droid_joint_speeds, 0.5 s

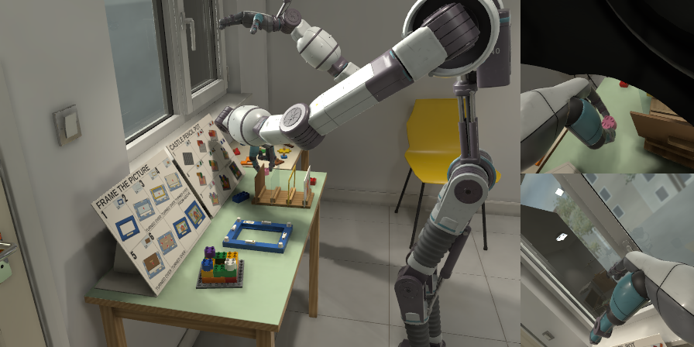R joints 55 20 -11 92 74 -55 43, 822 -79 1348, 7 98 -21, 98 -3 19, 119, tips 21 -14 152, 30 130 154, 6 130 155. L joints 61 11 -53 51 83 -96 -92, 673 14 807, -16 6 -99, 56 83 -4, 13, tips 22 -34 152, 23 -81 154, 9 -54 80. Torso joints 558. Camera -134 1556 1510, 44 -81 -38, -89 -46 -3

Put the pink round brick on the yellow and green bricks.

[0.00, 0.00, 0.00, 0.00, 0.00, 0.00, 0.00, 0.00, 0.000, 0.000, 0.000, 0.000, 0.000, 0.000, 0.000, 0.000, 0.000, -0.16, 0.41, 0.28, 0.91, -0.01, 0.34, 1.29, 1.00, 0.000, 0.000, 0.000, 0.000, 0.000, 0.000, 0.000, 0.000, 0.000, 0.000]
